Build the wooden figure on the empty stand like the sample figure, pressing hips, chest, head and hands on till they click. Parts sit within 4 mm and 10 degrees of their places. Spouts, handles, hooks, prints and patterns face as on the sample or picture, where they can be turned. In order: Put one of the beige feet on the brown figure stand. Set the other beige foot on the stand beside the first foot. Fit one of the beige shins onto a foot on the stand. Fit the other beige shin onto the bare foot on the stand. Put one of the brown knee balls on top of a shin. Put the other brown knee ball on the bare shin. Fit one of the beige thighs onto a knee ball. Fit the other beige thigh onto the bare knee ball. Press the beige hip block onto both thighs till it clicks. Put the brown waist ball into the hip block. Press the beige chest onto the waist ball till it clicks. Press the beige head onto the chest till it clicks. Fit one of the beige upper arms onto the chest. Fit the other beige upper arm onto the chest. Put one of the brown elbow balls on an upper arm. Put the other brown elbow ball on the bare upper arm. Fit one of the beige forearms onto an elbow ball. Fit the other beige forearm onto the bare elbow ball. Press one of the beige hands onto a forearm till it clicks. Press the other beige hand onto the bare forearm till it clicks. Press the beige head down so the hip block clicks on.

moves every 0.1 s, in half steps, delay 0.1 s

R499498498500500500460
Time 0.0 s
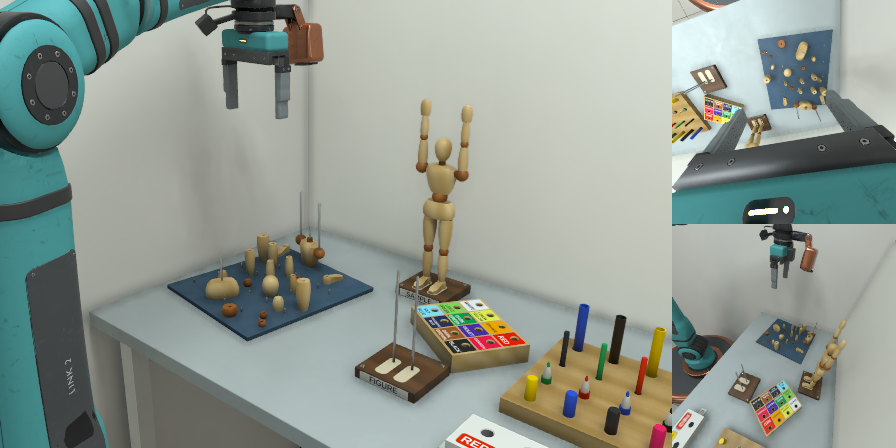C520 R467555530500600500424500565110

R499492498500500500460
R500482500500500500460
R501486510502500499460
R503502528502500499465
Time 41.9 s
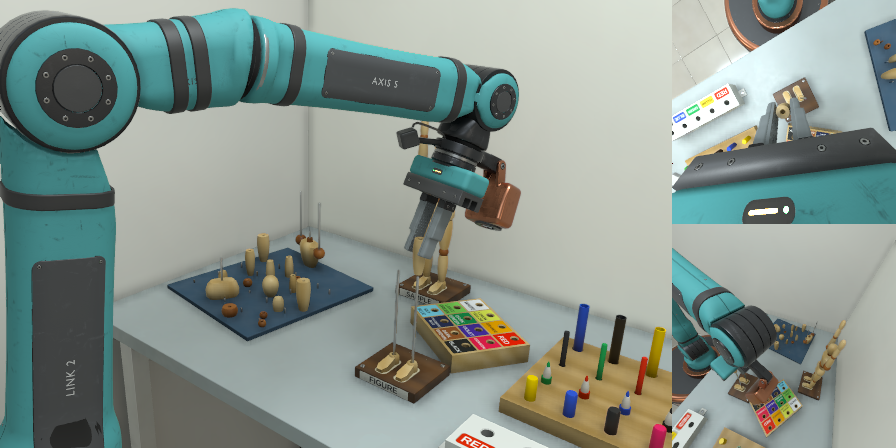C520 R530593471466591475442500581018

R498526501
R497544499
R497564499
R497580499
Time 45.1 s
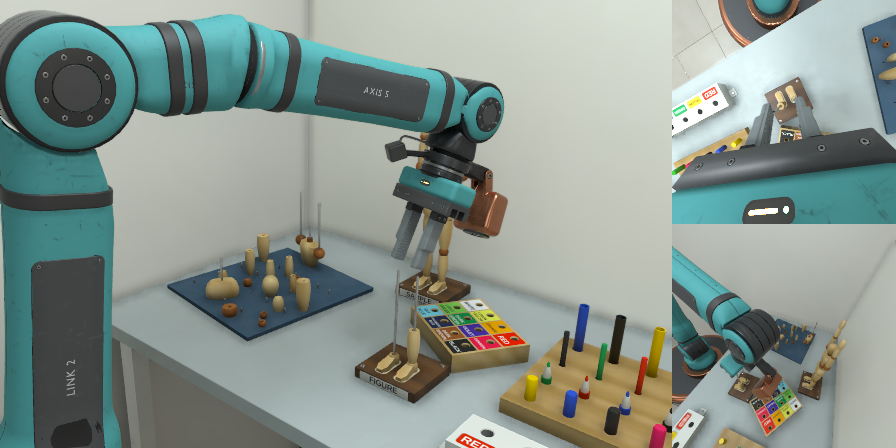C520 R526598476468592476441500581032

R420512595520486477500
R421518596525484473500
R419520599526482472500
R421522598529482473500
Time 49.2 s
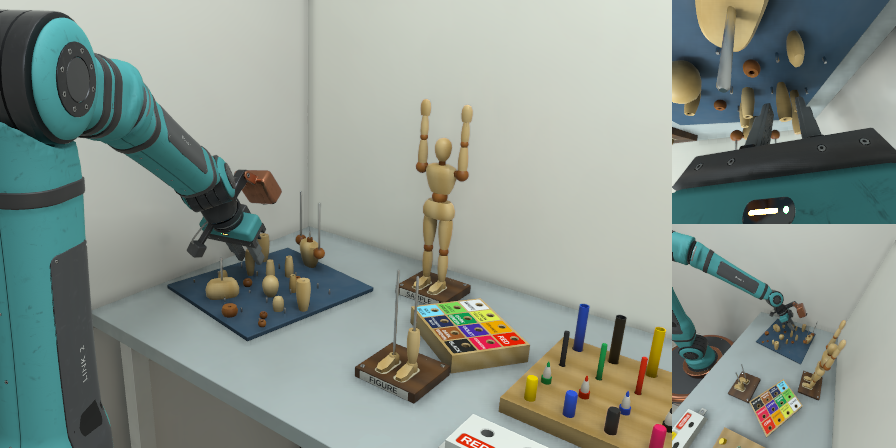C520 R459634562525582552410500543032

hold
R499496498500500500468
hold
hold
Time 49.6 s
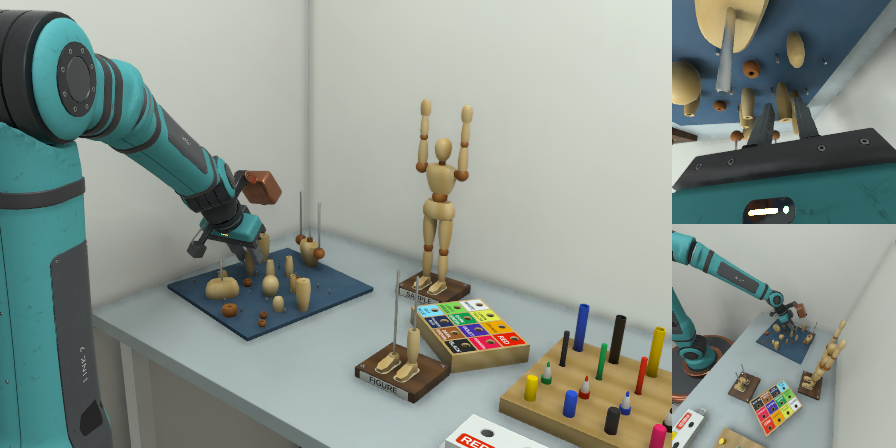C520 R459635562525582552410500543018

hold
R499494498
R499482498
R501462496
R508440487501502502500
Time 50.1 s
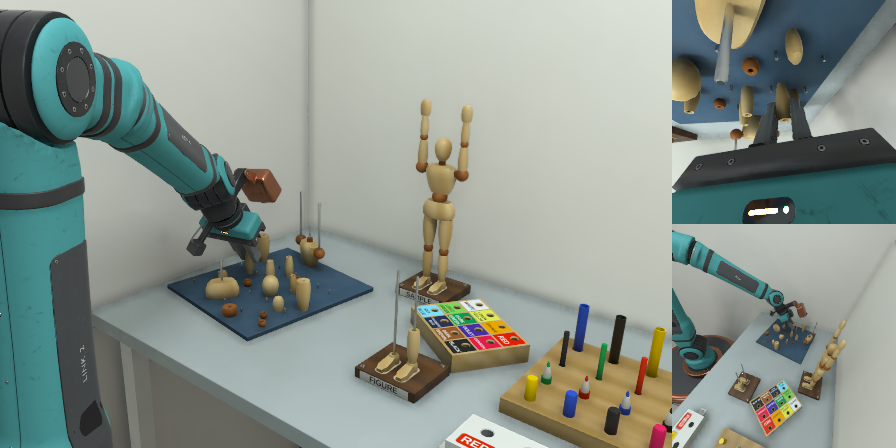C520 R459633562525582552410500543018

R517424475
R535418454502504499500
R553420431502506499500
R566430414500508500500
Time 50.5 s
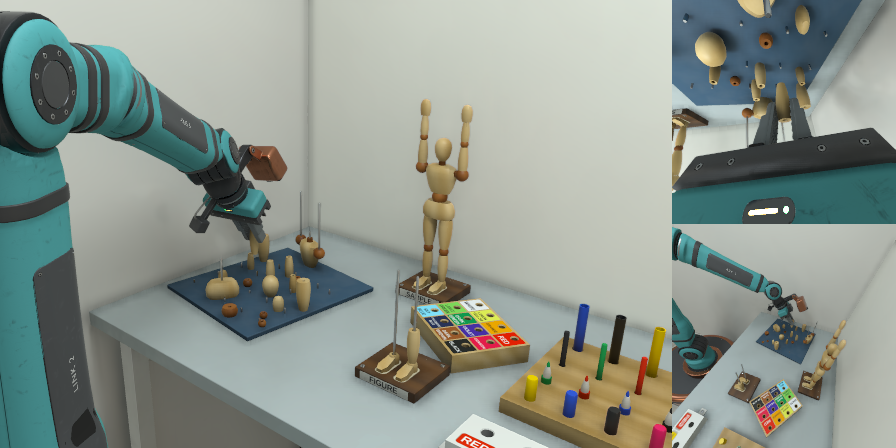C520 R463619556525582552411500545018

R572440408500508500500
R574450407499508498500
R575454405499508498500
R577456402499510498500
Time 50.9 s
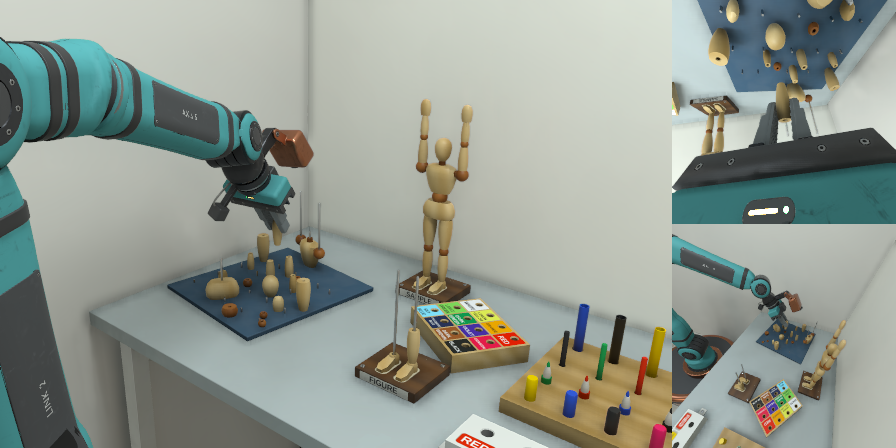C520 R477609539528582551413499549018

R579458402499510498500
R577460402497510499500
R577460402498510501500
R577460402500510500500
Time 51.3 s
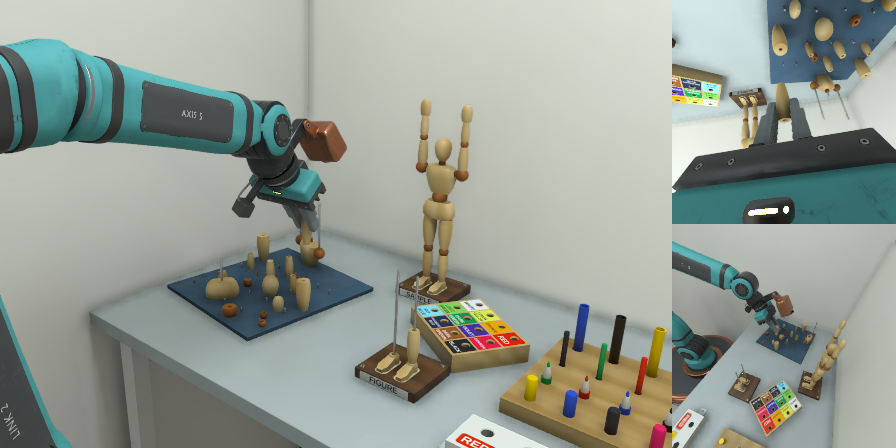C520 R491601521531582549416499554018

R579460402499510498500
R578462400499510498500
R578464400497510499500
R578466400497510499500
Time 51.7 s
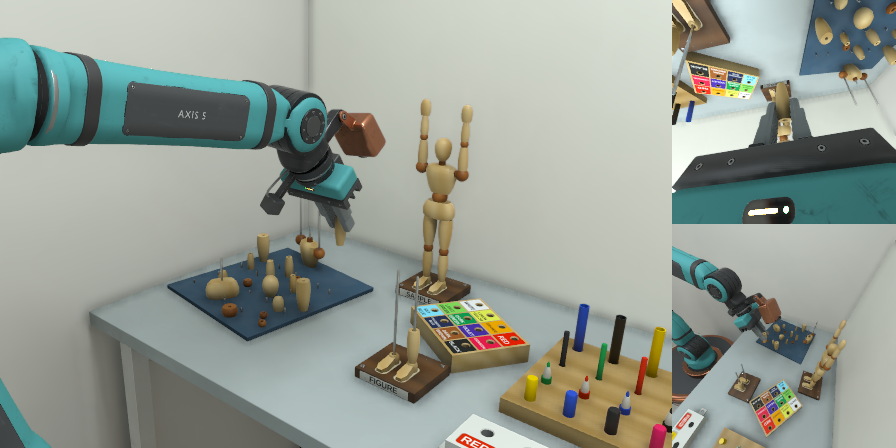C520 R506594502533582547419499559018

R579468402499510498500
R574474407
R567482416499506498500
R549498439
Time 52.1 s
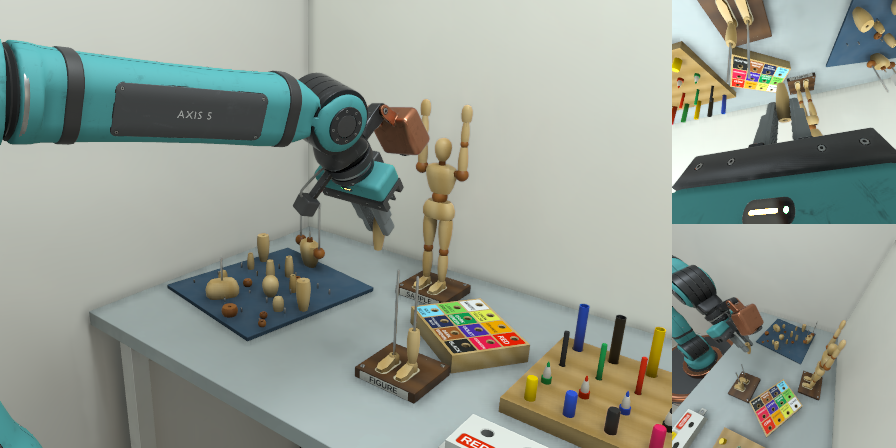C520 R520588485536581546422499562018

R531512460
R514520480
R504518492
R499512498
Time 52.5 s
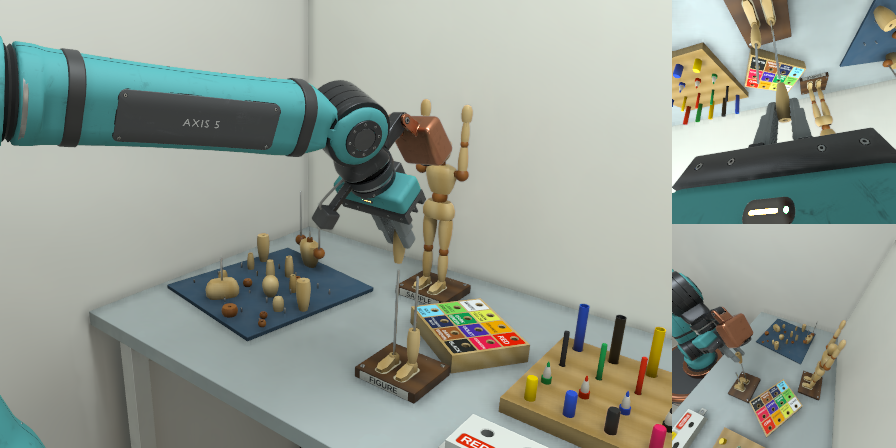C520 R525591478537582545423500563018

hold
R499502498
hold
hold
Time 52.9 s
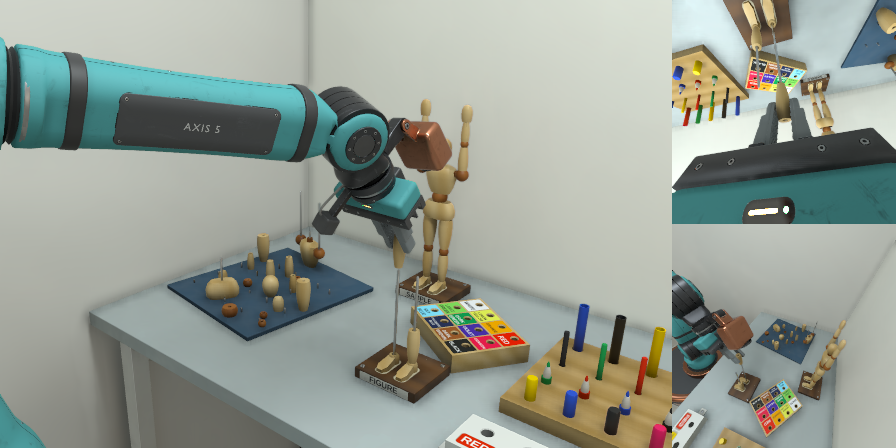C520 R525592478537582545423500564018

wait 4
R498498501
hold
hold
hold
R497502499
R498510501
R498518501
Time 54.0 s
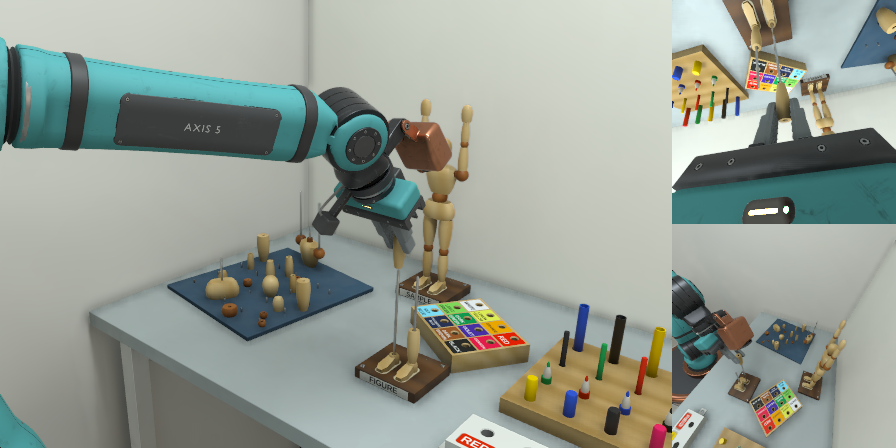C520 R525592478537582545423500564018

R498526501
R497546499
R497564499
R499580498
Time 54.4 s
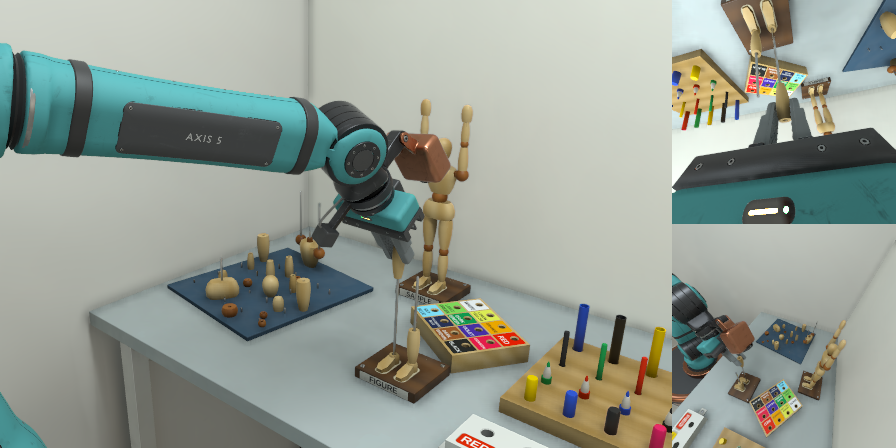C520 R525598478537582545423500564018

R499586498
R497588499
R497586499
R497576499
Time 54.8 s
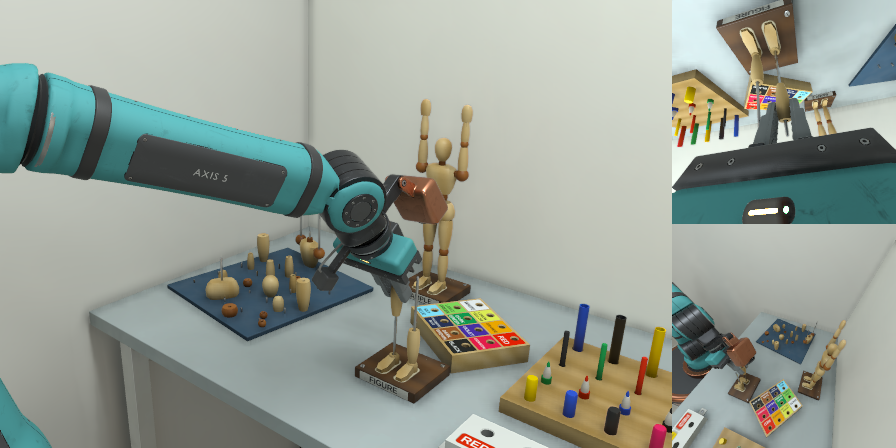C520 R525614478537582545423500564018

R497564499
R497546499
R497530499
hold
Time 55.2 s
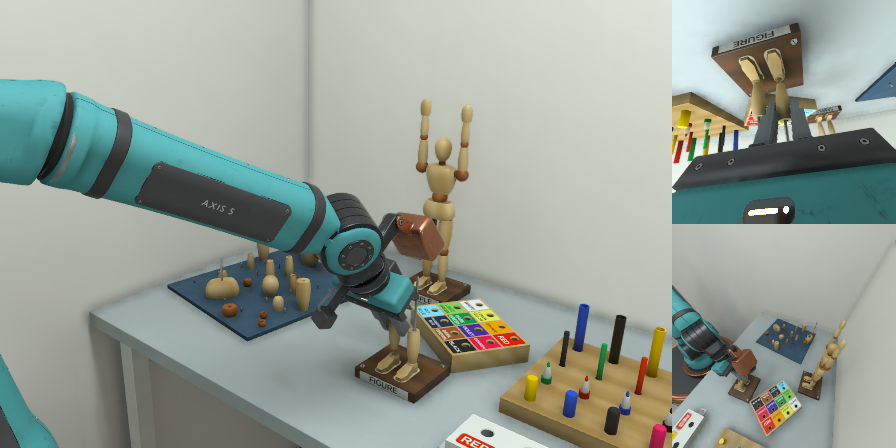C520 R525627478537582545423500564018

hold
R499498498
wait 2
R497498499500500500510
R497498499500500500506
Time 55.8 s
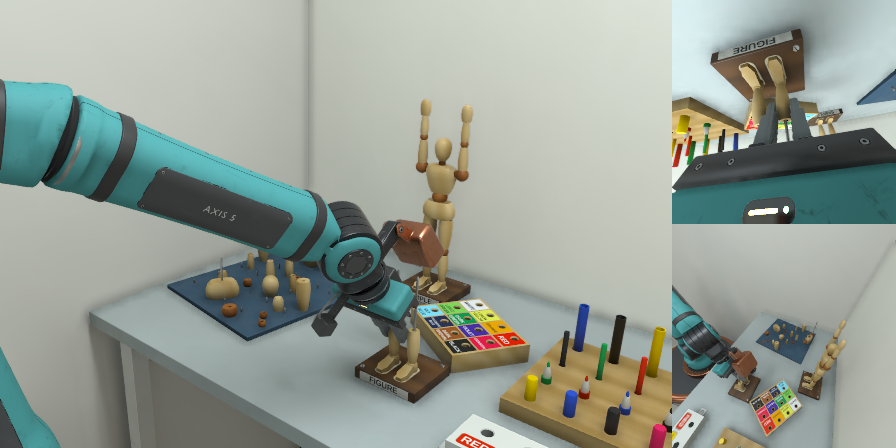C520 R525629478537582545423500564018

hold
hold
R499496498
R494486494
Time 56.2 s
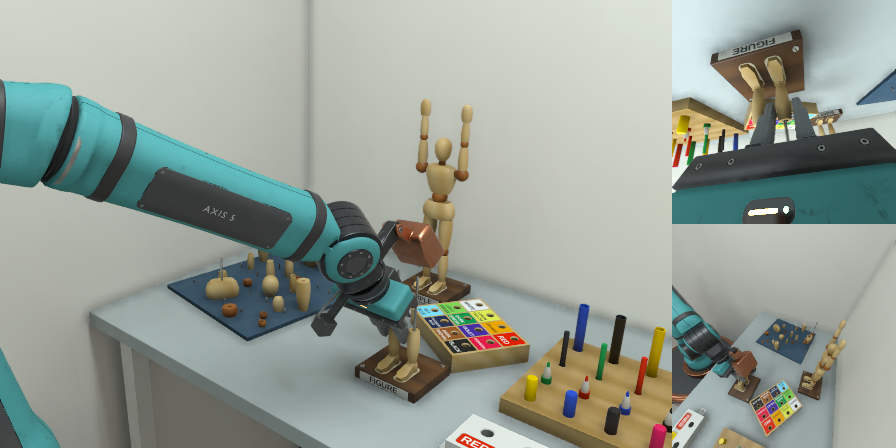C520 R525629478537582545423500564024

R489472485
R479454475
R472444474500498500500
R463446491498496501500
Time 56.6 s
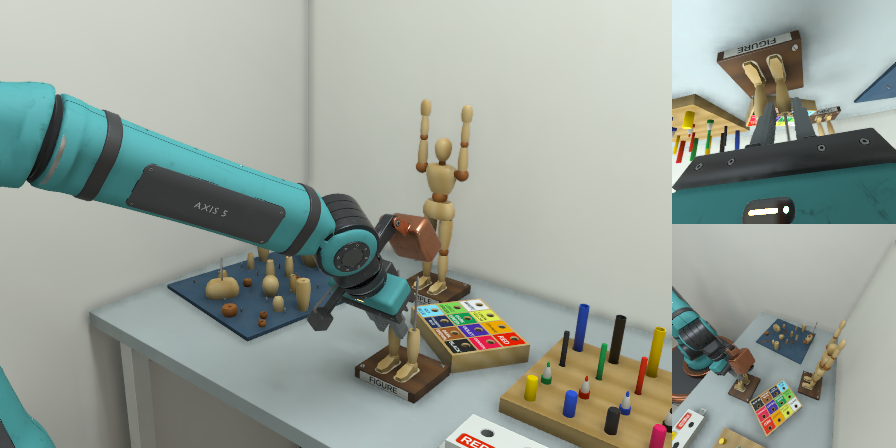C520 R523623475537582545423500563024

R458456519499492503500
R451472555497482503500
R447486579495470504500
R445498594493462504500
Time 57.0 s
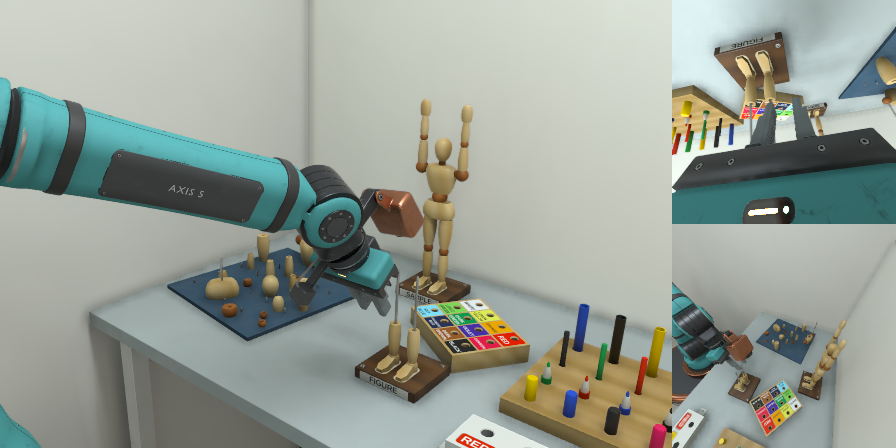C520 R516616478533583546419500559024

R447504598493460504500
R449510600493458504500
R452512601493458504500
R454514602493458504500
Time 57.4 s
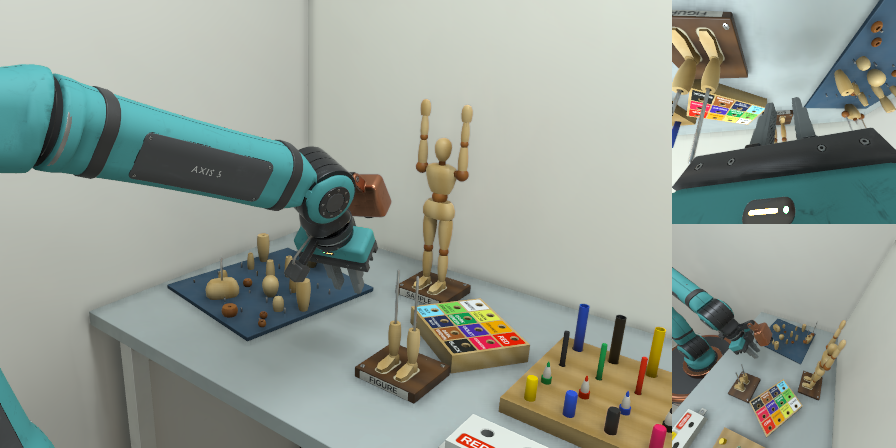C520 R506617497520586548407501537024

R454514602492458503500
R454516600492458503500
R454516600492458503500
R454518602492458503500
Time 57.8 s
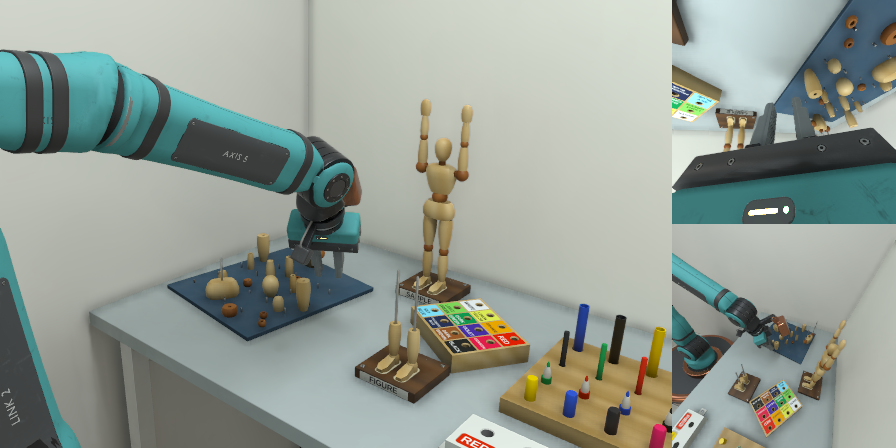C520 R498620516506589546401501511024

R456520601492458501500
R456522599494460500500
R456524599494460500500
R458528594496466499500
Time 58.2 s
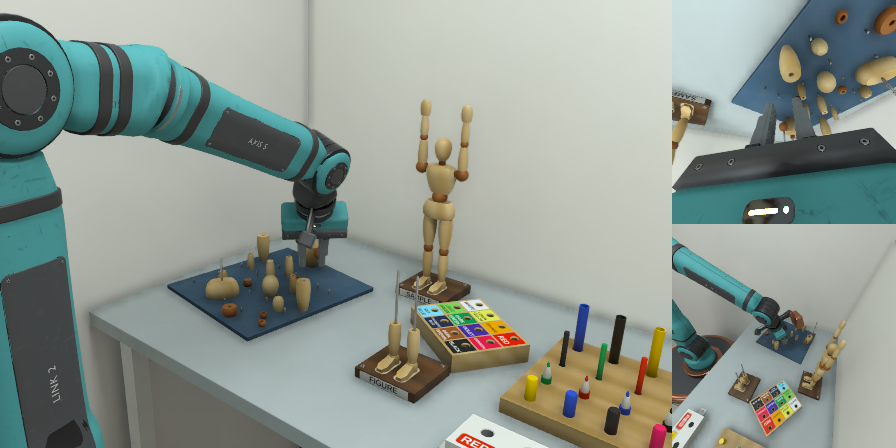C520 R490624535494591540401500485024

R463532584496476499500
R473534558498486501500
R486532532
R496526512
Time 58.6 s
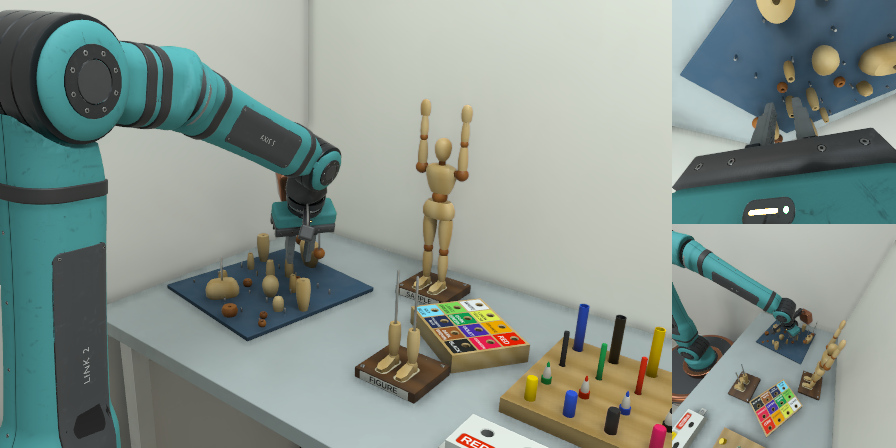C520 R483630551488593535405500468024

R499516503
R497508499
R499504498
hold
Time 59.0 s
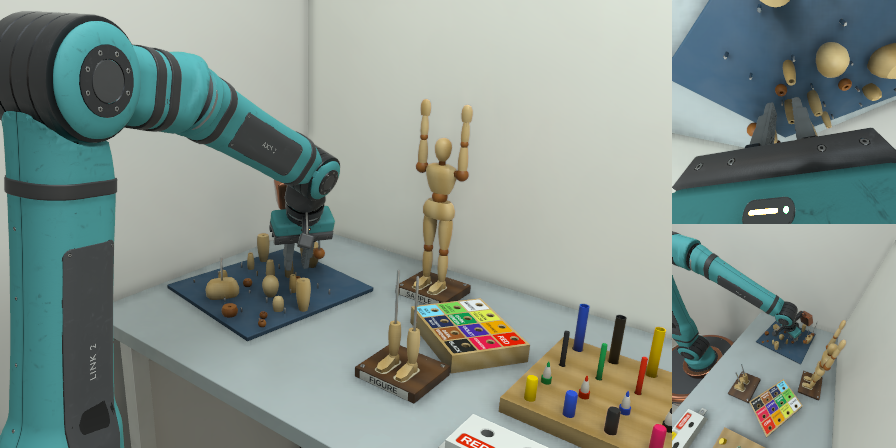C520 R482634553487593536406500467024

hold
hold
R499508498499500498506
R501520497
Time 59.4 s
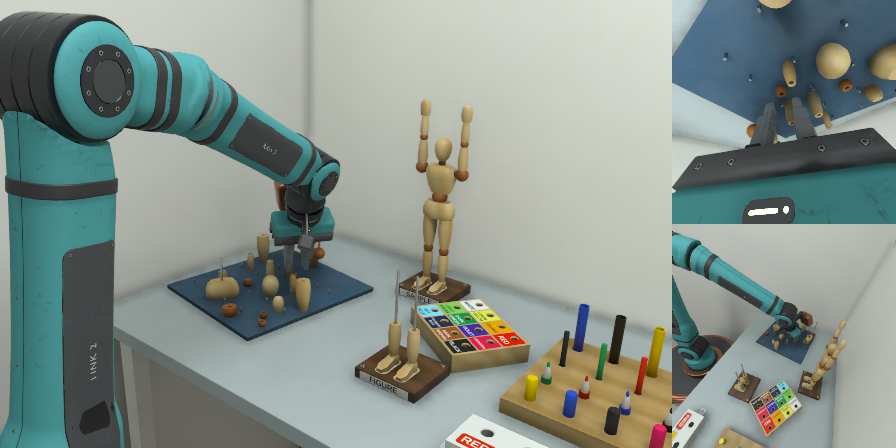C520 R482634553487593536406500467024

R502528499
R502526499
R499518498
R499510498
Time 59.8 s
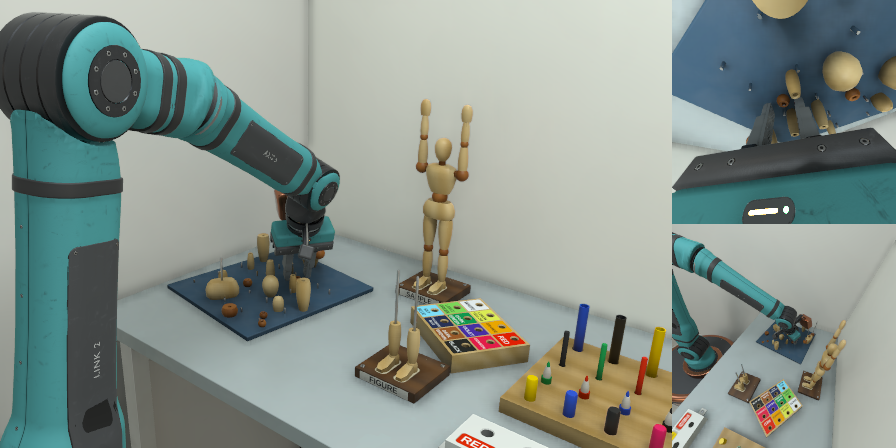C520 R482640553488593535406500467030

R499504498
R499502498
hold
hold
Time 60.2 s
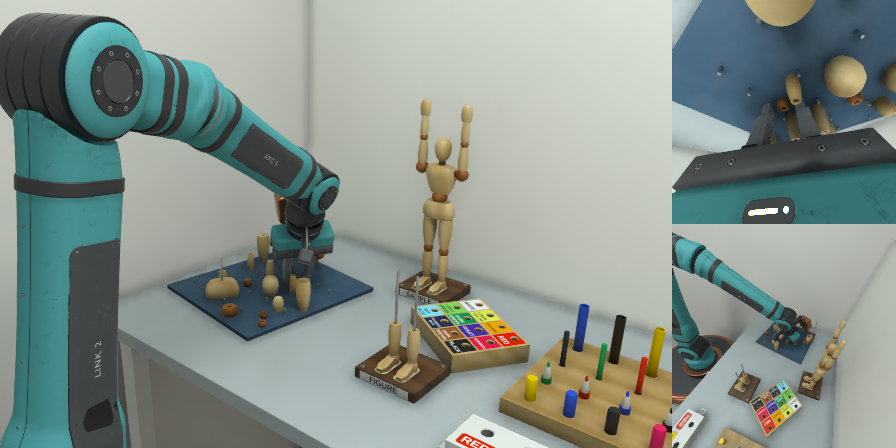C520 R482641553488593535406500467030

hold
R499498498500500500470
hold
hold
hold
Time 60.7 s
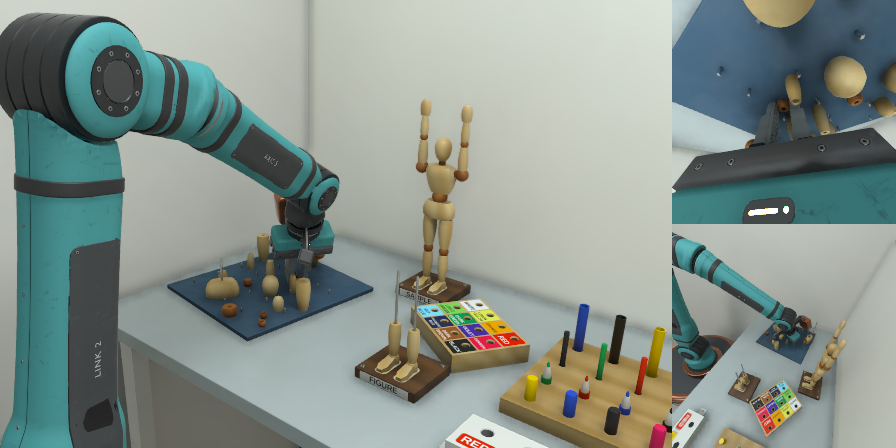C520 R482641553488593535406500467017

R501488497
R501474497
R504450492503502501500
R508424485503506501500
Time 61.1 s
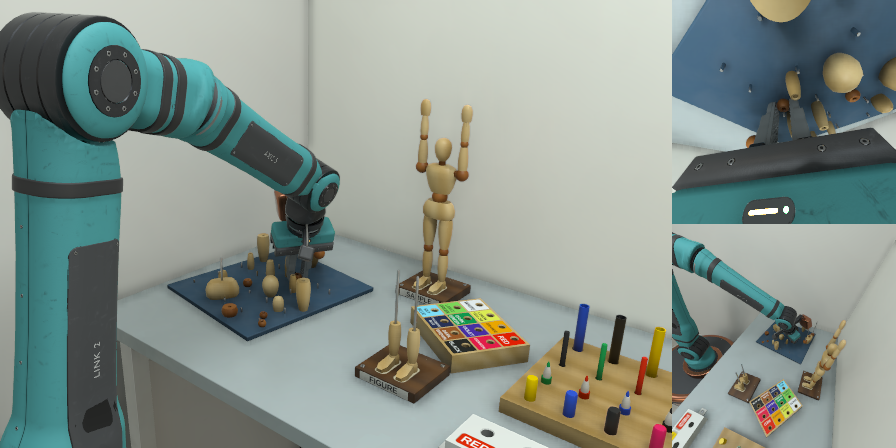C520 R482639553488593535406500467017

R516408467500516500500
R529404448500526500500
R541412429500536500500
R548420418500540500500
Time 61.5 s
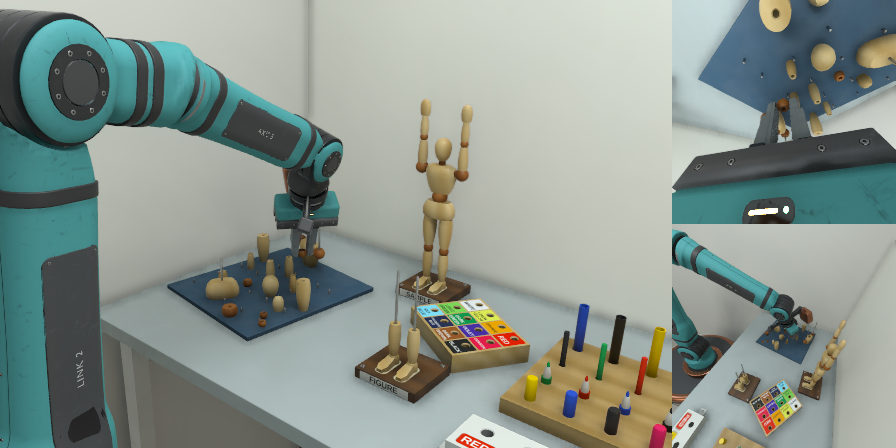C520 R486622546492592537402500479017

R552432411499542498500
R555442406497540499500
R557448400497542499500
R559454400497542499500
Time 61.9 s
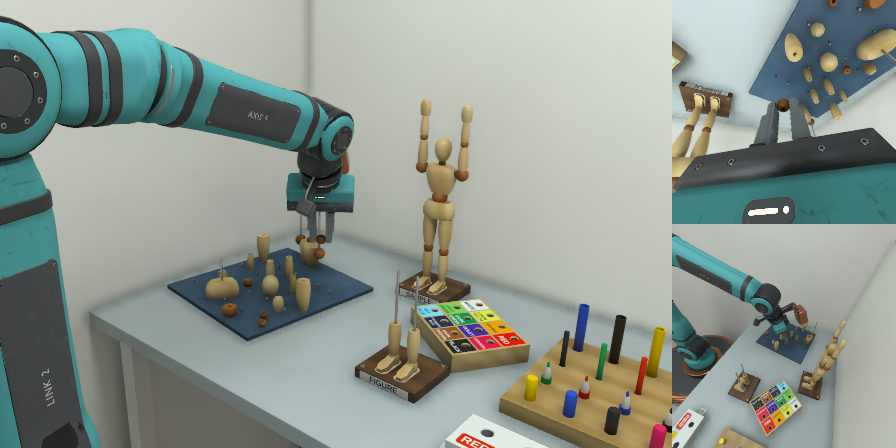C520 R496610529502593538400499505017

R558458398499542498500
R558462398499540498500
R560462395499540498500
R560464395497542499500
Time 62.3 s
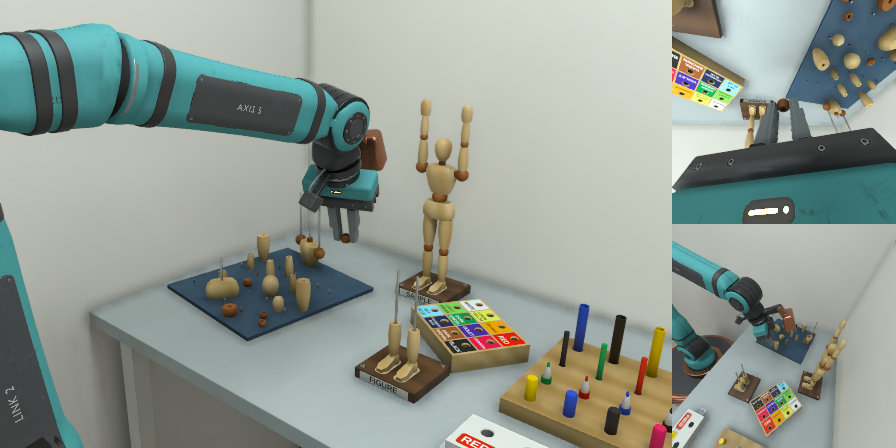C520 R507602510512592536405499532017

R560466395497542499500
R560470395497540499500
R556474399499534498500
R551482409499526498500
